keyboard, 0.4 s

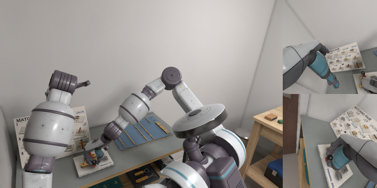R -249 812 856, -1 100 0, -98 -1 21, 18, tips 18 38 152, 35 74 154, 9 78 155. L -367 435 792, -11 97 23, 71 24 -67, 119, tips 22 14 152, 30 -130 154, 6 -130 154. Base. Camera 884, 1 40 92, 100 -3 0

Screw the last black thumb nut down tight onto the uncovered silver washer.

R> d1 e9 x15 thumb 2 0 0
